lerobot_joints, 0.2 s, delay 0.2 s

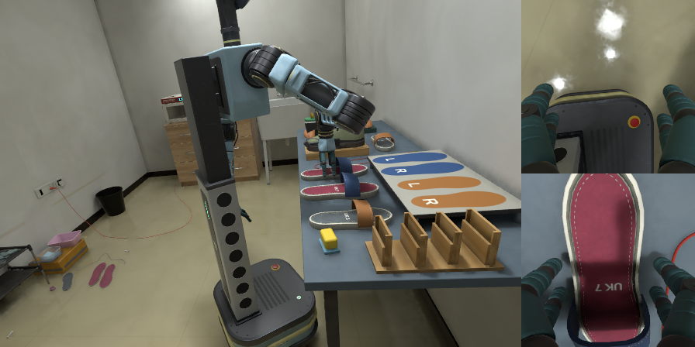R joints 47 40 -84 113 51 -83 14, 345 -107 838, 0 0 -100, 50 86 0, 96, tips 19 -56 131, 19 56 131, -19 57 131, -19 -57 131. L joints -2 16 -113 36 -17 -40 -55, 14 275 496, 16 24 -96, 99 -7 14, 112, tips 19 66 131, 19 -66 131, -19 -66 131, -19 66 131. Torso joints 778. Base. Camera -301 -1016 1281, 33 87 -37, 91 -40 -14
{"right_j1.pos": 46.8, "right_j2.pos": 39.7, "right_j3.pos": -83.5, "right_j4.pos": 113.0, "right_j5.pos": 51.1, "right_j6.pos": -83.1, "right_j7.pos": 14.0, "right_grip.pos": 86, "right_thumb_x.pos": 18.6, "right_thumb_y.pos": -56.3, "right_thumb_z.pos": 130.9, "right_index_x.pos": 18.6, "right_index_y.pos": 56.0, "right_index_z.pos": 131.0, "right_middle_x.pos": -18.6, "right_middle_y.pos": 56.9, "right_middle_z.pos": 131.1, "right_ring_x.pos": -18.6, "right_ring_y.pos": -56.7, "right_ring_z.pos": 131.2, "left_j1.pos": -2.0, "left_j2.pos": 16.0, "left_j3.pos": -112.9, "left_j4.pos": 36.0, "left_j5.pos": -17.0, "left_j6.pos": -40.1, "left_j7.pos": -54.9, "left_grip.pos": 100, "left_thumb_x.pos": 18.6, "left_thumb_y.pos": 66.1, "left_thumb_z.pos": 131.0, "left_index_x.pos": 18.6, "left_index_y.pos": -66.1, "left_index_z.pos": 131.0, "left_middle_x.pos": -18.6, "left_middle_y.pos": -66.1, "left_middle_z.pos": 131.0, "left_ring_x.pos": -18.6, "left_ring_y.pos": 66.1, "left_ring_z.pos": 131.0, "t1.pos": 778.1, "forward.pos": 0.0, "left.pos": 0.0, "turn_left.pos": 0.0}

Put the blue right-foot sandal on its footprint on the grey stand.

{"right_j1.pos": 45.3, "right_j2.pos": 38.8, "right_j3.pos": -84.5, "right_j4.pos": 109.8, "right_j5.pos": 49.4, "right_j6.pos": -80.3, "right_j7.pos": 12.9, "right_grip.pos": 86, "right_thumb_x.pos": 18.6, "right_thumb_y.pos": -56.8, "right_thumb_z.pos": 130.9, "right_index_x.pos": 18.6, "right_index_y.pos": 57.3, "right_index_z.pos": 130.7, "right_middle_x.pos": -18.6, "right_middle_y.pos": 56.7, "right_middle_z.pos": 131.1, "right_ring_x.pos": -18.6, "right_ring_y.pos": -56.9, "right_ring_z.pos": 131.0, "left_j1.pos": -2.0, "left_j2.pos": 16.0, "left_j3.pos": -112.9, "left_j4.pos": 36.0, "left_j5.pos": -17.0, "left_j6.pos": -40.0, "left_j7.pos": -54.9, "left_grip.pos": 100, "left_thumb_x.pos": 18.6, "left_thumb_y.pos": 66.1, "left_thumb_z.pos": 131.0, "left_index_x.pos": 18.6, "left_index_y.pos": -66.1, "left_index_z.pos": 131.0, "left_middle_x.pos": -18.6, "left_middle_y.pos": -66.1, "left_middle_z.pos": 131.0, "left_ring_x.pos": -18.6, "left_ring_y.pos": 66.1, "left_ring_z.pos": 131.0, "t1.pos": 778.1, "forward.pos": 0.1, "left.pos": 0.1, "turn_left.pos": 0.0}
